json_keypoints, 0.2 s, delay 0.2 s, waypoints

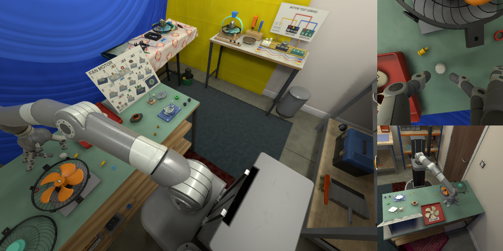R 759 277 67, -1 0 -100, 16 99 0, 43, tips 0 -35 176, 30 121 160, 0 32 178, -30 125 157. Base. Camera -13 100 777, 37 -46 -81, -78 -63 0
{"arm": {"points": [760.3, 276.3, 187.0, 754.1, 245.8, 67.0, 764.3, 308.0, 67.2], "thumb": [0.0, -34.5, 175.8], "index": [30.3, 121.4, 159.9], "middle": [0.0, 31.8, 177.8], "ring": [-30.3, 124.8, 156.7]}, "base": [0.0, 0.0, 0.000]}

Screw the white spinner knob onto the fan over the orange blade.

{"arm": {"points": [760.1, 277.3, 176.8, 755.1, 246.9, 56.7, 765.2, 308.5, 57.0], "thumb": [0.0, -34.3, 175.8], "index": [30.3, 125.3, 156.1], "middle": [0.0, 32.0, 178.3], "ring": [-30.3, 126.0, 156.4]}, "base": [0.3, 0.0, 0.001]}
